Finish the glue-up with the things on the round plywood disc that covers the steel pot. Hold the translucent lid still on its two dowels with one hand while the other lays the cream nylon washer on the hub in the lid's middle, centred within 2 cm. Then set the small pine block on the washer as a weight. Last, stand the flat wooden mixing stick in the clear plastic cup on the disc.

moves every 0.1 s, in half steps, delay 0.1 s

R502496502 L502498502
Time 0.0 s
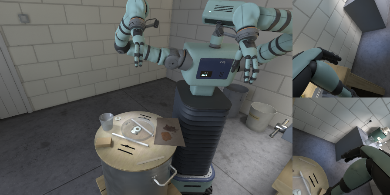C529 R494541397500600500499500400080t513490603i518589604m503590605e467540473 L582545373500600500501500600081t513510603i518411604m503410605e656511407

Lm500501500
Li498500500m500516499
L504496504i496500500m500537488
Li496500500m501548468
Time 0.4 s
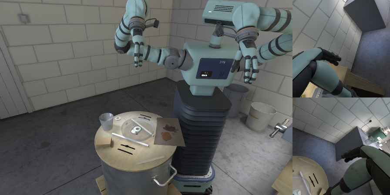C529 R494541397500600500499500400080t513490603i518589604m503590605e467540473 L582545373500600500501500600079t513510603i516411604m503427604e656511407

Li497500500m502537463
Lm502518472
hold
Lm500502494
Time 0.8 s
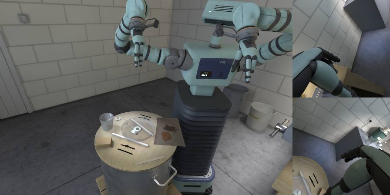C529 R494541397500600500499500400080t513490603i518589604m503590605e467540473 L582545373500600500501500600061t513511603i513411604m505464567e656511407

Lm500500496
Rm500499500 Lm500500496
Ri498500500m500484499
Ri496500500m500463488
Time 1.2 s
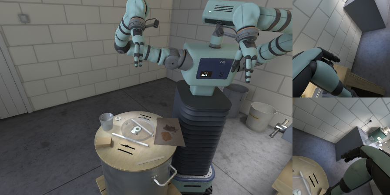C529 R494541397500600500499500400080t513490603i517589604m503586605e467540473 L582545373500600500501500600061t513511603i513411604m505464562e656511407

Ri496500500m501452468
Ri497500500m502463463
Rm502482472
Rm501495487
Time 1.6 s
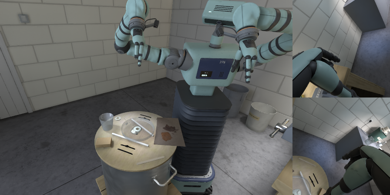C529 R494541397500600500499500400061t513490603i513589604m505537570e467540473 L582545373500600500501500600061t513511603i513411604m505464562e656511407

Rm500498494
Rm500500495
R500506508500504500500t500506501i499495501 L494504506500502504500t500494501i499505501
R493518512500510500500t500509500i499490498 L481518513502506508500t500489501i500511501
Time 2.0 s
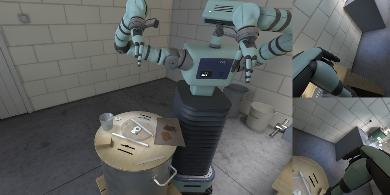C529 R494541397500600500497500400059t513490604i513588604m505536563e467541473 L581545374499600500502500600059t513510604i513412604m505464562e656512407

R483536519500518500500t500512495i500488494 L465534522505512512500t500488501i500512501
R475556527500526500500t500513488i500487487 L451550530509516516500t500487500i500513500
R471566531500532500500t500512487i500490488 L440560535509518520500t500488500i500513500
R466570532500534502500t500507496i500498499 L436564539509520522500t500488500i500513500
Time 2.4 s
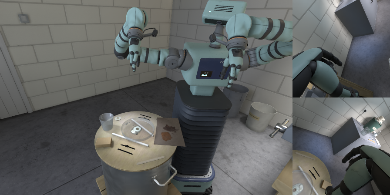C529 R489554402501600500479500402034t513507595i513570594m505537562e465552479 L570556380488599506513495599036t513494604i513428605m505464562e653520402

R466572534500536502500t500509499i501491498m500500498 L434566539511522525500t500487500i500512500
R468572535500536500500t500501497i500499498m500500501 L436566539511522525500t500489500i500512500
R468574535502534500500t500505498i501494497m500500499 L436566539509520524500t500491500i500505500e473590479
R468574533502534500500t501511496i502489495m500500498 L434566539509520524500t500492500i500505500e471592485
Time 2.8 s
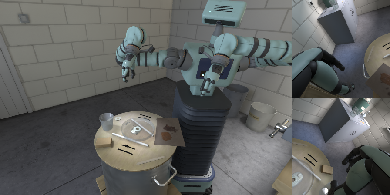C529 R481571409500600500453500412026t513512592i513566592m505537562e466565488 L554571388472595517530492595016t513481605i513442605m505464562e648537397

R466572532500536502500t500498499i500502500m500500501 L434568537511522525500t500497500i500503500
R466572534500536502500i499505500m500500501 L434566537511522525500i500502500
R468572535500534500500m500500502e520550537 L434568537509520524500t500494498i500507498
R468572533502534500500e520550533 L434568537509520524500t500498500i500501500
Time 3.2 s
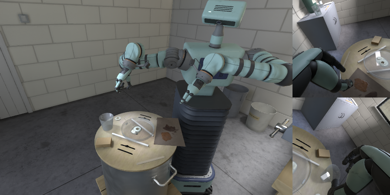C529 R472590417500600499428500430028t513511591i513567592m505537562e470577498 L536589398459585532549491587008t513476604i513447605m505464562e641556397

R466574532502536500500e523546531 L434568537511520525500t500494499i500506499
R466574532500536502500e527546531 L432568537509520524500t501490497i502509497m500500498
R471578531500532502500e531552527 L432568537509520524500t500501500i500499500m500499500
R475584529500528500500e535556524 L434568539509522524500i499495501e456554534
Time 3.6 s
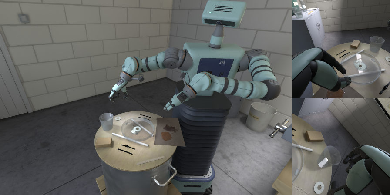C529 R465606423500600500414500449029t513510591i513568592m505537562e476588505 L522602405451576544562494578000t514469603i514453603m505464561e632575402

R481586521500520500500e537556518 L436570537509520522500t499507502e453524530
R489584514500512502500 L440568531509518520500m500500501e447504529
R496568506500506502500 L459560522505512516500e455500526
R500546502 L482546509502504508500e471500517
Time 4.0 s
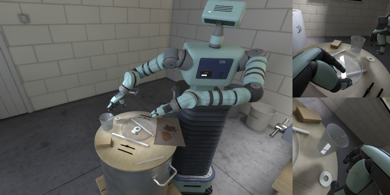C529 R461626426500600500409500459029t513510591i513568592m505537562e484599509 L508618413448565556573500569009t513476604i513446605m505463562e622578408

R504526502500500500500 L496528502e484500509
L502510500e492500504
hold
hold
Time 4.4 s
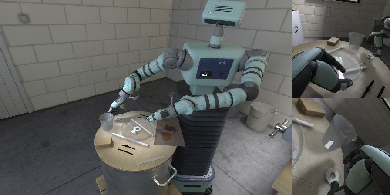C529 R462629426500600500409500459029t513510591i513568592m505537562e485600509 L508621413447564556573500569010t513476605i513446605m506463563e620578409

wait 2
L504496502
R504492502 L506494502
L506492504
L504494504
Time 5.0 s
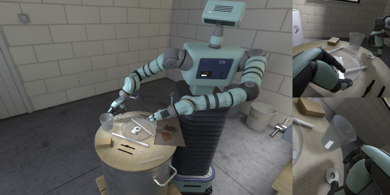C529 R462628426500600500409500459029t513510591i513568592m505537562e485600509 L508620413447564556572500569010t513476605i513446605m505463563e621577408

hold
hold
R500506504 L500506504500502502500
R498516504 L498518506
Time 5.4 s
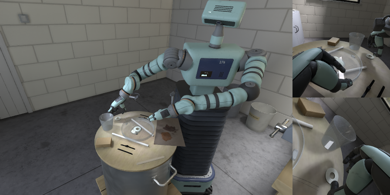C529 R462629426500600500409500459029t513510591i513568592m505537562e486600510 L508621413448564556573500568010t513476605i513446605m505463563e620578409

R498520504 L500522504
R498518504 L502520504
R500514502500502500500 L502518504
R502512502 L502512502t500497500i500502500
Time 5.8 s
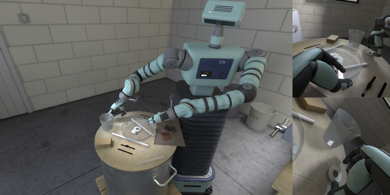C529 R461634427500600500409500459029t513510591i513568592m505537562e487602510 L508627413448564556573500568010t513476605i513446605m506463563e619582411

R500510502 L502504502t500494500i500504500
R502508502
Ri500501500 L502498502t500495500i500504500
Rt499500500 Lt500495500i500504500
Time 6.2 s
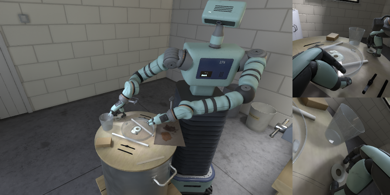C529 R461635427500600500409500459029t513511591i513568591m505537562e488603510 L508627413447564556573500568003t513471605i513449605m505463563e619583412

Lt500495500i500504500
Lt500495500i501504500
L502496502t500495500i501505500
R500502502t500499500 Li501505500
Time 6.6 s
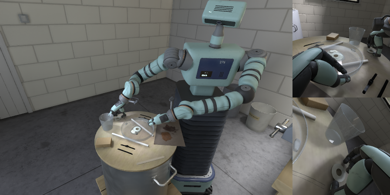C529 R461635427500600500409500460029t513511591i513568591m505537562e488603510 L508628413447564556573500568000t513466605i514453606m505463563e619583412

R500500502 Lt500497499i500503499m500500499
R502498502t501505500i501495501 Lt500496498i500504498m500500497
Lt501492498i501506498
Lm500500497
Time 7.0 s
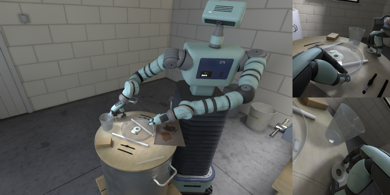C529 R461635427500600500409500459025t513513591i514566591m505537562e488603510 L508628413447564556573500568000t513466605i514454606m506463560e619583412

Rt500503500i500495500 Lm500500498
Rt500502500i500495500
Ri500495500
Rt500501500i500495500
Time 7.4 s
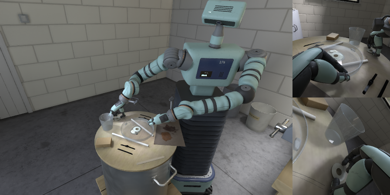C529 R461635427500600500409500459019t514517591i514561591m505537562e488603510 L508628413447564556573500568000t513465605i514454606m506463558e619583412

Rt500502500i500495501
Rt500499500i500500501
Rt500502499i500499499m500500499
Rt500504499i500497499m500500497
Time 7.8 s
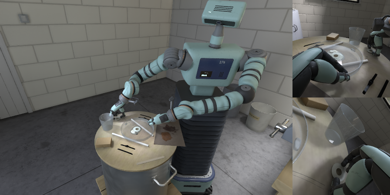C529 R461635427500600500409500459018t514516591i514559592m505537562e488603510 L508628413447564556573500568000t513465605i514454606m506463558e619583412

hold
R500494500i501496499m500500497
R500488500m500500497
R502482502
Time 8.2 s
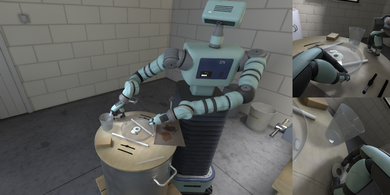C529 R461635427500600500409500459017t514518591i514559592m505537559e487602510 L508628413447564556573500568000t513465605i514454606m506463558e619583412

R502474502m500500497
R502468502
R502468502
R502476502m500501498
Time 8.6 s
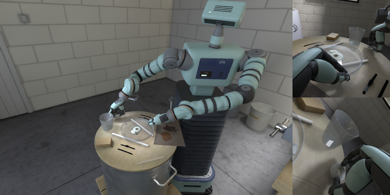C529 R461629427500600500409500459017t514518591i515559592m505537556e486601510 L508628413447564556573500568000t513465605i514454606m506463558e619583412

hold
hold
R502494502
R502478500
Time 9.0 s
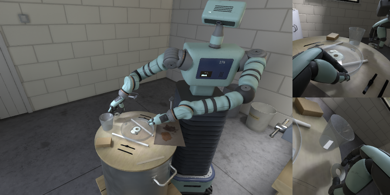C529 R461628427500600500409500459017t514518591i515559592m505538554e485600510 L508628413447564556573500568000t513465605i514454606m506463558e619583412

R504462498500498500500
R516452491500490500500
R529448479500480500500
R537468470500472500500
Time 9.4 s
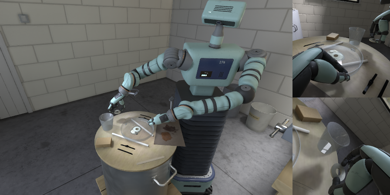C529 R463620425500600500411500454017t514518591i515559592m505538554e481596507 L508628413447564556573500568000t513465605i514454606m506463558e619583412

R542492464500468500500
R546502462498466500500
R546506462498466500500
R546506462500466500500
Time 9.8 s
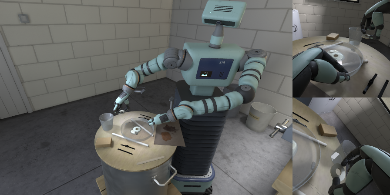C529 R472619416500600500425500434017t514518591i515559592m505538554e479597502 L508628413447564556573500568000t513465605i514454606m506463558e619583412

R546506462500466500500
R546506462498466498500
R546506462498466498500
R546508462500466500500t501503499
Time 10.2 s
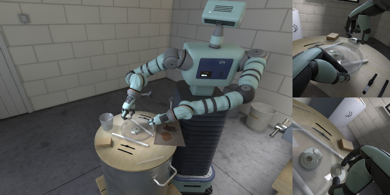C529 R482621408500600500445500417017t514518591i515559592m505538554e478598496 L508628413447564556573500568000t513465605i514454606m506463558e619583412

R544512464500468500500
R533526476498476498500
R519540487498486498500
R508534496
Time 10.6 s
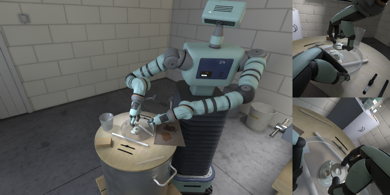C529 R490626400500600500463500407017t514518591i515559592m505538554e480602492 L508628413447564556573500568000t513465605i514454606m506463558e619583412

R504522502i500497499
R502510502t500501500i500499500
Rt500499500i500501500
Rt500498500
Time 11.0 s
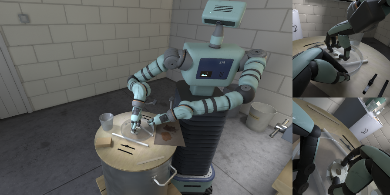C529 R490631400500600500464500407018t514518591i514559592m505538554e481604493 L508628413447564556573500568000t513465605i514454606m506463558e619583412

Rt500497500i500503500
Rt499495500i499506500m500499502
Ri499506500m500499504
Rm500499506
